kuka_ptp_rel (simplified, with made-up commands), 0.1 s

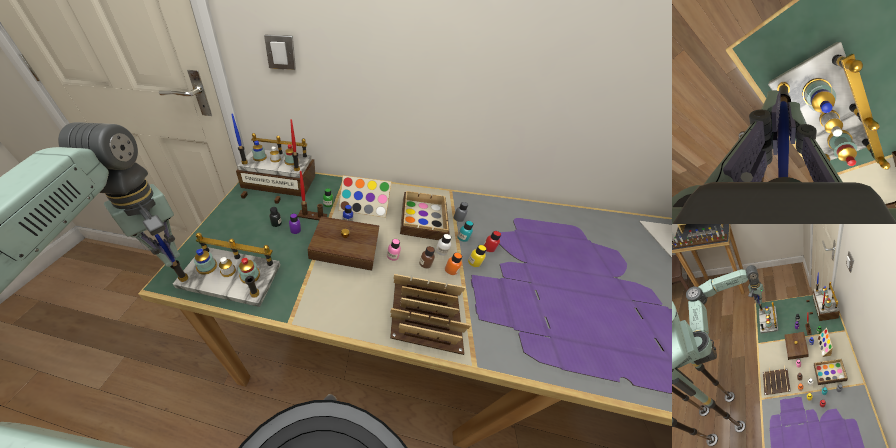R joints -83 102 82 94 78 97 128, 658 307 110, 0 1 -100, 64 -76 -1, 8. Torso joints 572. Base. Camera 238 -9 547, 73 -8 -68, -11 -99 0

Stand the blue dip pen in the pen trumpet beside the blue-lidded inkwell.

PTP_REL {A1 -0.01, A2 -0.03, A3 0.05, A4 -0.01, A5 0.04, A6 -0.03, A7 0.00}
GRIP(24.0)
